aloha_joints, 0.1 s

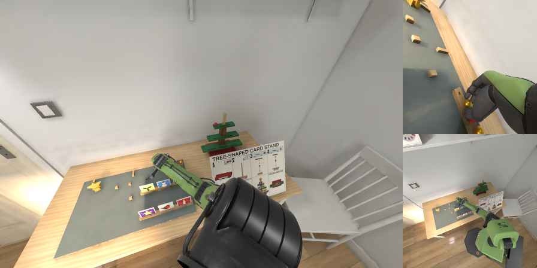R joints 18 24 73 -52 8, 587 -422 37, 3 -31 -95, 97 -22 11, 19, tips 15 29 124, 24 64 126, 6 62 126, -10 41 66. Torso joints 753. Base. Head -60 39. Camera 93 -75 740, 39 -68 -63, -87 -50 0
[0.313, 0.420, 1.280, -0.902, 0.146, 0.20, 0.015, 0.029, 0.124, 0.024, 0.064, 0.126, 0.006, 0.062, 0.126, -0.010, 0.041, 0.066, 0.753, 0.000, 0.000, 0.000, -1.053, 0.677]

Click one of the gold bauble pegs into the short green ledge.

[0.313, 0.419, 1.280, -0.903, 0.146, 0.14, 0.015, 0.032, 0.124, 0.023, 0.064, 0.125, 0.006, 0.056, 0.126, -0.010, 0.041, 0.066, 0.753, 0.000, 0.000, 0.000, -1.051, 0.677]
